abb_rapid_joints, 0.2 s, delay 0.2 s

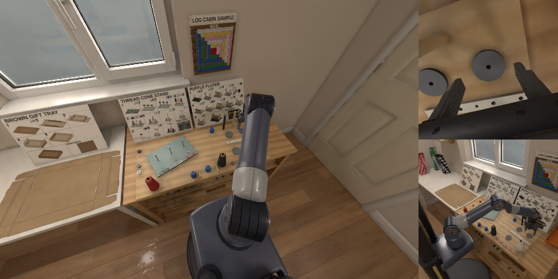R joints 31 73 42 0 65 -30, 603 -322 810, 0 0 -100, 0 -100 0, 76. Torso joints 513. Base. Camera 14 129 1533, 60 -19 -78, -31 -95 0
MoveAbsJ [30.6,72.8,42.4,-0.2,64.7,-30.5], vmax, fine, tool0;
g_MoveTo 75.9;
Set_torso [512.9];
Set_base [0.0,0.0,0.0];

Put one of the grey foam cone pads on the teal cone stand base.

MoveAbsJ [30.5,75.1,41.7,-0.3,62.8,-30.5], vmax, fine, tool0;
Set_base [-0.2,0.0,0.0];
